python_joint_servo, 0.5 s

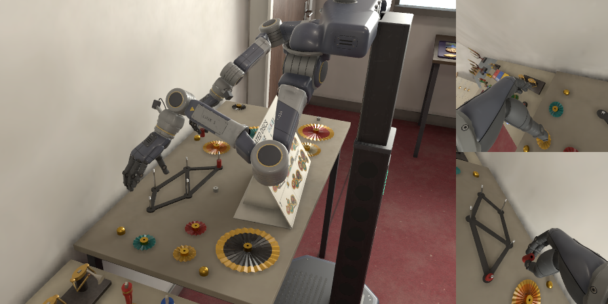R joints 21 75 -108 92 41 -50 61, 493 20 945, 0 1 -100, 86 51 0, 9, tips 14 34 124, 24 58 125, 6 58 125, -10 43 56, -22 42 51. L joints 84 58 -80 102 26 -89 64, 444 473 1023, 0 1 -100, -54 -84 0, 96, tips 15 12 123, 21 -106 124, 4 -106 125, -13 -107 122, -28 -104 102. Torso joints 684. Base. Camera -189 1378 1735, 34 -79 -50, -92 -39 0
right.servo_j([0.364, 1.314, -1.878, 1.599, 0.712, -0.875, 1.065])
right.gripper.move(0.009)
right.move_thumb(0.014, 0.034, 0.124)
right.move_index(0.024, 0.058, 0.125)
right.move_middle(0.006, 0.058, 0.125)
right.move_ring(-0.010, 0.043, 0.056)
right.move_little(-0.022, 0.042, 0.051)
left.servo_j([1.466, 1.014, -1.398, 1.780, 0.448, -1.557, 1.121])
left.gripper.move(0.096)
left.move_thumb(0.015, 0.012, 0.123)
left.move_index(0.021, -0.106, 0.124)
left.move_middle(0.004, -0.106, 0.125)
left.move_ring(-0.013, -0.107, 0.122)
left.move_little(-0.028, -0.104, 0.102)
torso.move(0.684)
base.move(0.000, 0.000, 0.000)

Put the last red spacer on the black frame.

right.gripper.move(0.000)
right.move_thumb(0.016, 0.043, 0.122)
right.move_index(0.022, 0.052, 0.123)
right.move_middle(0.006, 0.054, 0.124)
right.move_ring(-0.010, 0.043, 0.055)
right.move_little(-0.021, 0.042, 0.051)
base.move(-0.024, 0.114, -0.002)
